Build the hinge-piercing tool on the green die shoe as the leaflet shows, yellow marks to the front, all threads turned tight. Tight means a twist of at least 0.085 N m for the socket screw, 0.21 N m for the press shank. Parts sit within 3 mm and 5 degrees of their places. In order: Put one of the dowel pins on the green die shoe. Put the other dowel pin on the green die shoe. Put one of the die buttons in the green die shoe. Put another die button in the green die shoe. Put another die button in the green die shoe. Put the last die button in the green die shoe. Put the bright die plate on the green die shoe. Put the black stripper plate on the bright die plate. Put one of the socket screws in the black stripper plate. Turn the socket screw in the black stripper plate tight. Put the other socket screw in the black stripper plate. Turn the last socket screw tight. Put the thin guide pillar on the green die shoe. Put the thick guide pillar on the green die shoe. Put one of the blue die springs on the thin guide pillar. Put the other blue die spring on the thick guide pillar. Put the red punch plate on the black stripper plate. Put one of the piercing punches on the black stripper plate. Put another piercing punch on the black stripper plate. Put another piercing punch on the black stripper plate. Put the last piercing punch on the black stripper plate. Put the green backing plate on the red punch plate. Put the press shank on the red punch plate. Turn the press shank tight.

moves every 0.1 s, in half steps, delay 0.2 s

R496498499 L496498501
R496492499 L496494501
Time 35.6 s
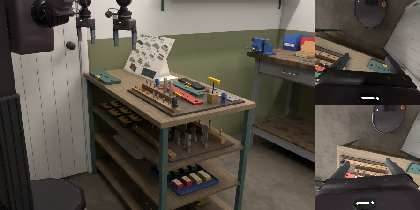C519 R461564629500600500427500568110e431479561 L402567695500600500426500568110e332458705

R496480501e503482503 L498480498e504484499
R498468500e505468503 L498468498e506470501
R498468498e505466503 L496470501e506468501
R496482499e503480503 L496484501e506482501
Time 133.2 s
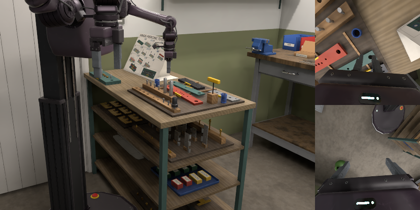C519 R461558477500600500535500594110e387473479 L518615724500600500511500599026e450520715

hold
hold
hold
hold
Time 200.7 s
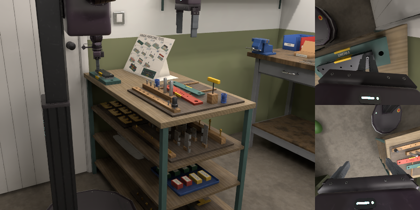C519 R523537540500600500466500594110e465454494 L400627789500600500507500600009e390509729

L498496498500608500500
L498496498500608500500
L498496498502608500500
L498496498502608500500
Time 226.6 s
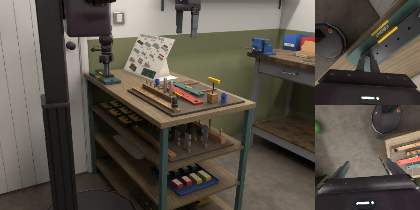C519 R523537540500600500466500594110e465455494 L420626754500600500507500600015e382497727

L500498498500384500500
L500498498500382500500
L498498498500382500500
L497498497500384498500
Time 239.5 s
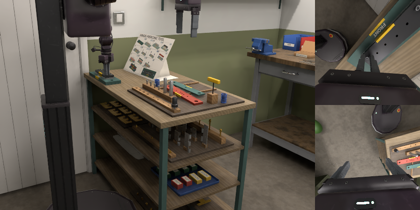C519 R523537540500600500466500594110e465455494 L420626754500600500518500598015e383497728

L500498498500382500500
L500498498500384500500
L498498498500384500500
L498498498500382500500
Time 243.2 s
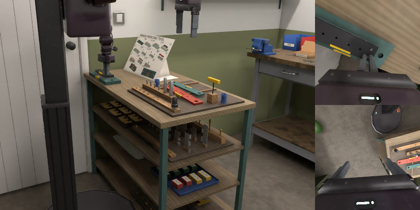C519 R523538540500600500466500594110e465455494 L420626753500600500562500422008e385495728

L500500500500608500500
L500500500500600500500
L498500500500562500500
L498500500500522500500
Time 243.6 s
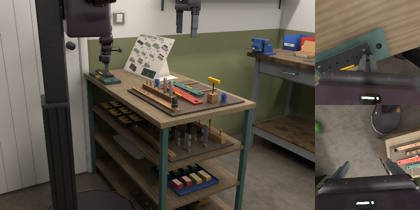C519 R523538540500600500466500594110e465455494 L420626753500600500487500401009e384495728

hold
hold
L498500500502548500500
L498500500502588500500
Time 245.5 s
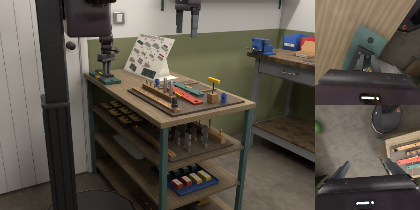C519 R523537540500600500466500594110e465455494 L420622753500600500439500421026e383491727

L573474426500472500500
L583482415500468500500
L584484411500466500500
L585484413500468500500
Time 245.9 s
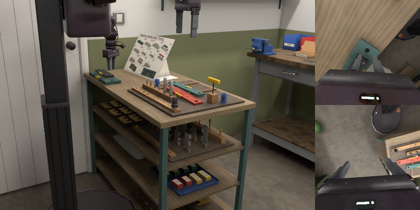C519 R523538540500600500466500594110e465455494 L434615740500600500454500411032e384493728

L583484413500468500500
L584482411500468500500
L585484413500468500500e561582507
L585484413500466500500
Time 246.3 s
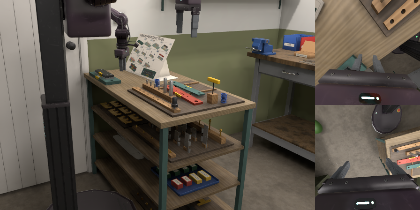C519 R523538540500600500466500594110e465455494 L453612721500600500477500403032e391507730

L585484413500466500500e589578494
L583484413500468500500e603556491
L585482413500468500500e617530490
L584482411500466500500e625510483
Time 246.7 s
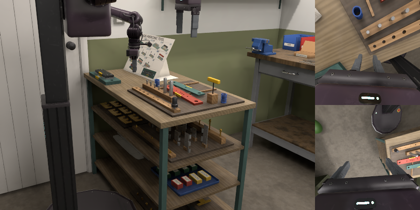C519 R523538540500600500466500594110e465455494 L472608702500600500502500400032e410522729

L583484413500466500500e630492474
L583484413500468500500e628478467
L583482413500468500500e626464457
L576484421500468500500e612460450
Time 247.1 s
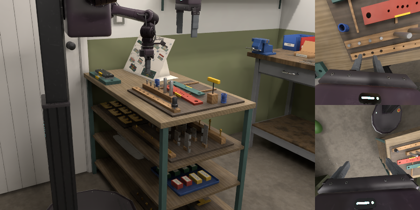C519 R523538540500600500466500594110e465455494 L491605682500600500527500404032e438521724

L564488432500472500500e591464448
L546498450500480498500e566472456
L526508471500490498500e540482470
L510512490500496498500e519490485
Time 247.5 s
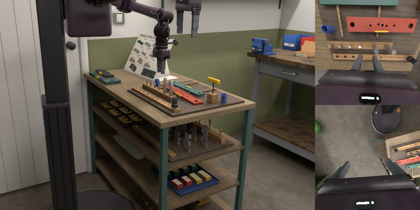C519 R523538539500600500466500594110e465455494 L507602666500600500547501412032e458513714

L502506498
hold
hold
hold
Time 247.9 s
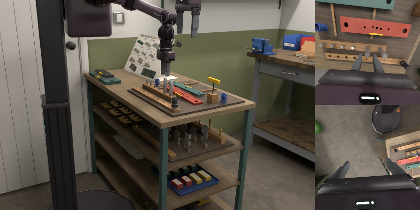C519 R523538540500600500466500594110e465455494 L510604663500600501550500414032e461512712

hold
hold
L497498503
hold
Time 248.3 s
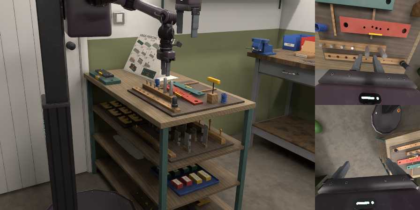C519 R523538540500600500466500594110e465455494 L510604663500600501550500414032e461512712

L497498503
hold
hold
L498512500e507496494
L498526502e510494491
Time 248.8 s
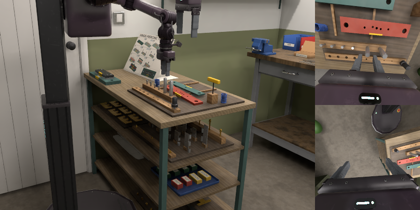C519 R523538540500600500466500594110e465455494 L510604663500600500550500414032e460512712

L497532503e508500492
L497534503
L496534501
L498532500
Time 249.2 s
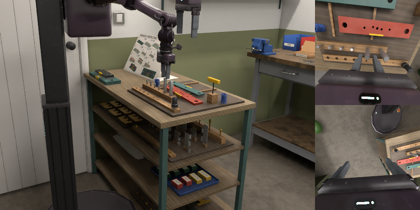C519 R523538540500600500466500594110e465455494 L510610664500600501550500414032e462512711

L496528501
L496522501500500500468
L498510500
hold
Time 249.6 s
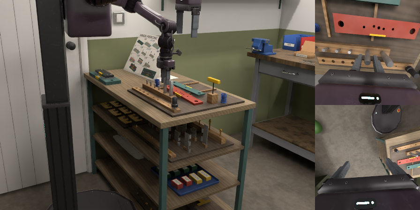C519 R523538540500600500466500594110e465455494 L510617664500600501550500414032e462515709

hold
hold
hold
hold
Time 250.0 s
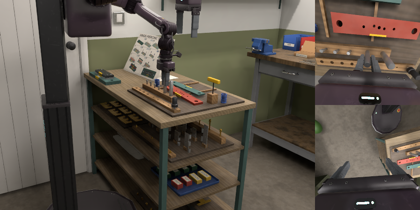C519 R523538540500600500466500594110e465455494 L510618663500600501550500414018e462516709

L497488503
L497474503
L498466500
L496466501
L497460503
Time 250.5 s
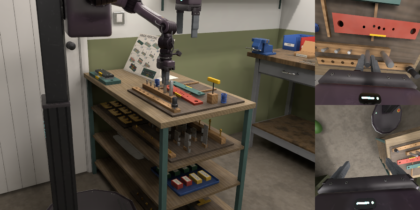C519 R523538540500600500466500594110e465455494 L510615664500600500550500414018e462514710

L493452506500498500500
L481444523500486500500e481472523
L461446544500472500500e462454540
L442466569498454500500e434466554
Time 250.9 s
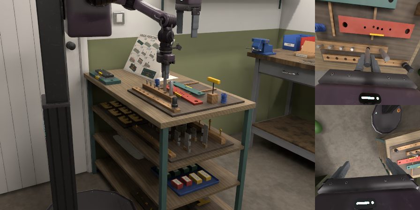C519 R523538540500600500466500594110e465455494 L509605665500600501552500415018e459509714

L426488587498442500500e411490559
L418500597500438500500e398494556
L418500597500438500500
L420498596500438500500
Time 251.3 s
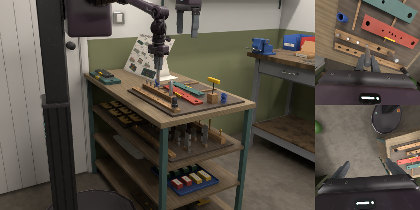C519 R523538540500600500466500594110e465455494 L496600681500600500580500439018e440504726

L419500595500438502500
L419500593500438502500
L419500593500438500500
L421500594500438500500
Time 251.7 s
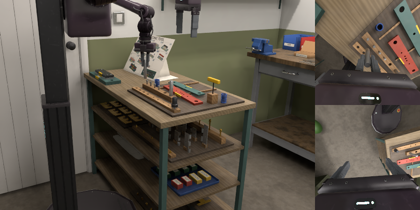C519 R523538540500600500466500594110e465455494 L478600702500600500599500483018e414503733

L419500595500438500500
L419500595502438500500
L421500594502438500500
L421500594500438502500
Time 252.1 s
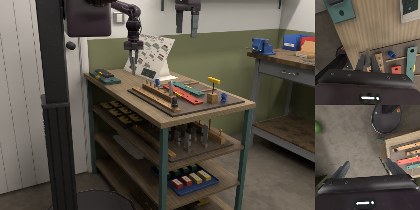C519 R523538540500600500466500594110e465455494 L458601726501600500593499537018e391502730

L421498592500438502500
L421498592500438500500
L419500595500438500500e463498484
L421500594502438500500e477504489
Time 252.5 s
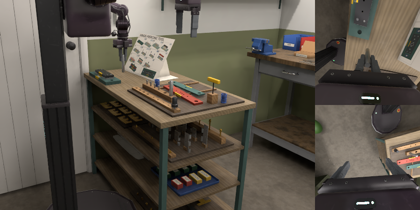C519 R523538540500600500466500594110e465455494 L443601744500600500570500572018e378500726

L421498592502438500500e484504491
L421498592502438500500
L421498592500438500500
L421498592500438502500
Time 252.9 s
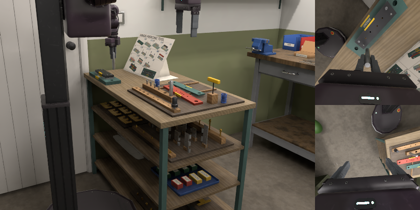C519 R523537540500600500466500594110e465455494 L425601766500600500528500596018e373500723

L423498592502438502500
L423500592502438500500
L423506585500440500500
L440524567500452502500
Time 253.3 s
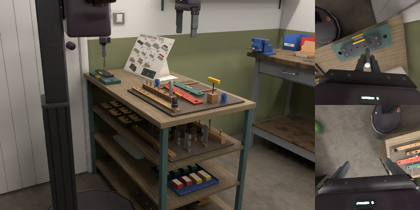C519 R523537540500600500466500594110e465455494 L408602787500600500480500598018e380501727

L460540548502466502500
L477538526502484502500
L489528507
L495514497
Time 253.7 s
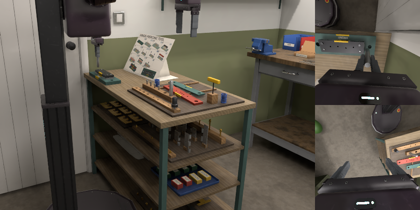C519 R523537540500600500466500594110e465455494 L397609800500600499450501587018e395506731

L497502495
hold
hold
hold
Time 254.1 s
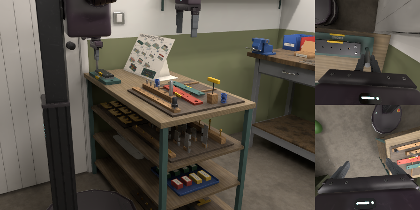C519 R523537540500600500466500594110e465455494 L396612801500600500450500587018e395507731

hold
L499496496
hold
L499494496
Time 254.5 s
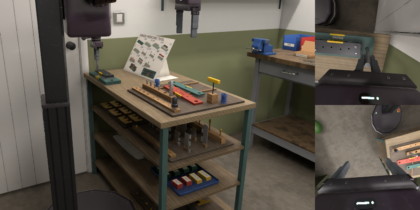C519 R523537540500600500466500594110e465455494 L396612801500600500450500587018e395507731

hold
L499496496
hold
Re508490498 L499502496e508494500
L499510496
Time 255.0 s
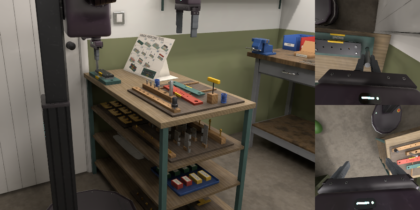C519 R523537540500600500466500594110e465455494 L396612801500600500450500587018e395507731

L499514494
L497512497
L498510498
L500512498
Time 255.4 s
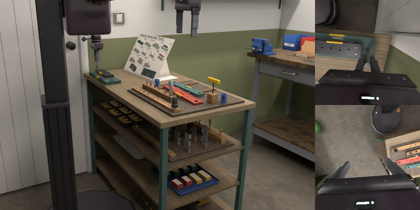C519 R523538540500600500466500594110e466454493 L396615800500600500450500587018e397508731

L499514496
L499516496
L500512498
hold
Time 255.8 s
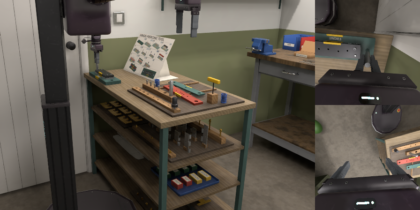C519 R523537540500600500466500594110e466454493 L396619800500600500450500587018e398510731

hold
hold
L498504498500500500514
hold
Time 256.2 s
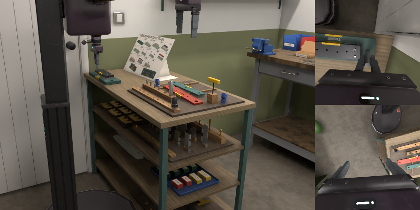C519 R523538540500600500466500594110e466454494 L396619800500600500450500587018e399511731

hold
hold
L500494498
L499474496
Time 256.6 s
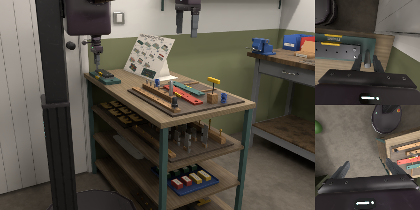C519 R523538540500600500466500594110e466454494 L396620801500600500450500587032e399512731

L499452496
L503430493
L509420484500502500503
L526442459500520500500
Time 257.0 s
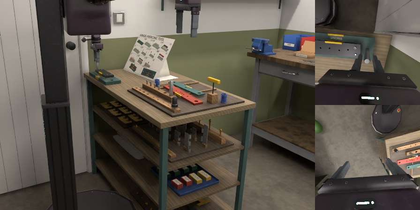C519 R523537540500600500466500594110e466454494 L397611800500600500450500587032e395505731

L548470433500540500500
L565488415500552500500
L575494405498558500500
L580498400498560500500
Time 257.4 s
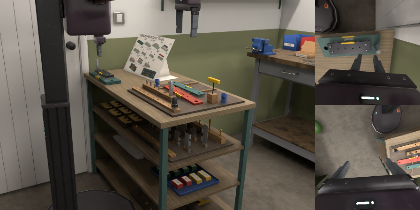C519 R523537540500600500466500594110e466454494 L406603788500600501474499596035e380499726

L580500400500560500500
L579500398500558498500
L580500400498558498500
L578500400498556500500
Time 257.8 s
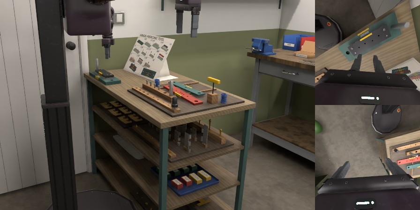C519 R523538540500600500466500594110e466454494 L426603763500600501525499597035e375497724

L578500400500552500500
L578500400500550498500
L577500398498548500500
L578498400500546500500
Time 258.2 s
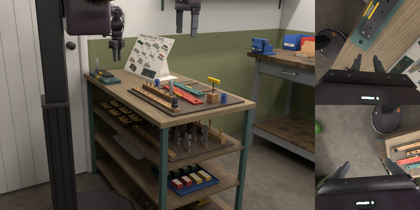C519 R523537540500600500466500594110e466454494 L442603744500600501557499582035e380498726

L578500400500544500500
L578500400500542500500
L578500400500544500500e593514520
L576500401498558500500e606508513
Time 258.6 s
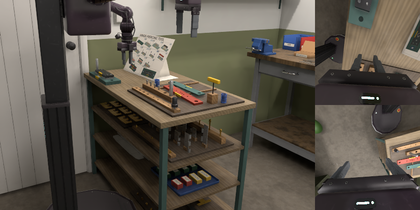C519 R523538540500600500466500594110e466454494 L462604720500600501584500554035e394502731

L578498402500570500500
L578500400500572500500
L578500400500572498500
L576500401498570500500
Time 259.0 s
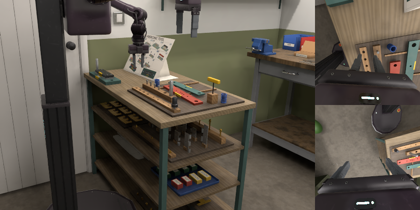C519 R523538540500600500466500594110e466454493 L477604701500600501599500512035e418504732

L576500402500568500500
L578500402500566498500e618502450
L578498402500564498500
L578498402500564500500
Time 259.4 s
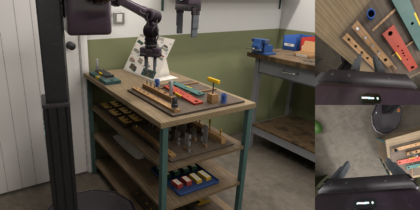C519 R523538540500600500466500594110e465454493 L495604679500600500592500460035e444507724

L574500403500562500500
L566500413500554498500
L553498428500544498500
L536498451500530500500
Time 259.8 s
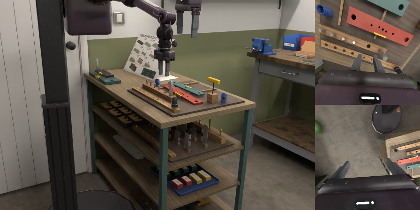C519 R523538540500600500466500594110e465454493 L512605658500600501564501423035e465507708

L522498472498518500500
L510498490498508498500
L502498498500502498500
hold
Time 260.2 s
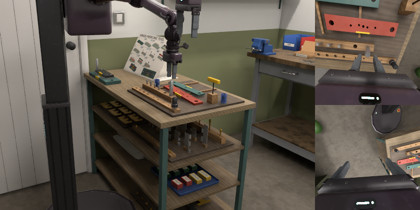C519 R523538539500600500466500594110e465454493 L518604650500600500550500414035e471507700

hold
hold
hold
L495500503
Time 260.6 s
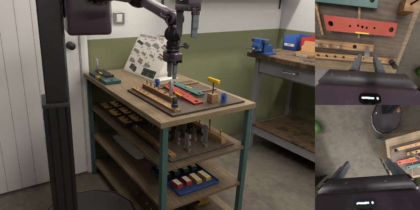C519 R523538540500600500466500594110e465454493 L518604650500600500550500414035e472507700

hold
L495500505
L497500503
hold
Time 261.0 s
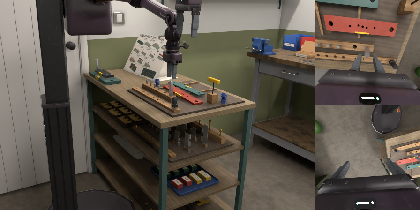C519 R523538540500600500466500594110e465454493 L518605651500600500550500414035e471507700

hold
L498512500
L498524500
L496530501
L497532503
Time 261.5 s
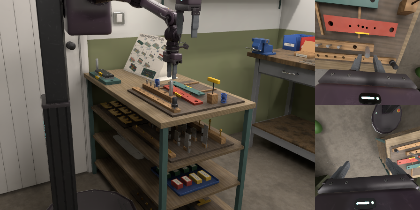C519 R523538540500600500466500594110e465454493 L518607650500600500550500414035e471509699

L498532500
L498532500
L498526500
L497520503500500500465
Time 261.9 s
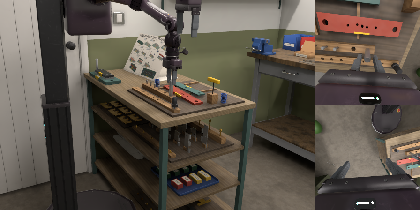C519 R523538540500600500466500594110e465454493 L518614650500600500550500414035e472513698

L496510501
hold
hold
hold
